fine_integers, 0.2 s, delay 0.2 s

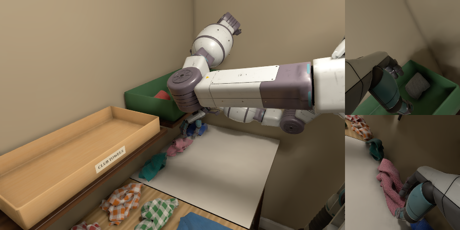R 762 -181 831, 12 14 -98, 65 74 18, 34, tips 22 30 153, 30 85 155, 6 85 155. L 691 -209 1278, 24 -4 -97, -95 21 -24, 80, tips 21 -8 153, 30 -108 155, 6 -109 154. Base. Camera 81 824 1518, 57 -71 -41, -79 -61 -5
76235,-18058,83115,10884,28701,2626,3448,2158,3026,15343,3003,8514,15467,583,8513,15450,69143,-20918,127790,-18588,23103,-2755,7984,2126,-823,15334,2975,-10815,15491,598,-10878,15449,0,0,0

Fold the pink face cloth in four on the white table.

76209,-17939,82650,10781,28795,2519,3469,2149,3051,15340,3006,8505,15469,580,8503,15454,69134,-20919,127790,-18587,23102,-2754,7967,2139,-783,15334,2969,-10791,15492,553,-10857,15448,-5,-1,0
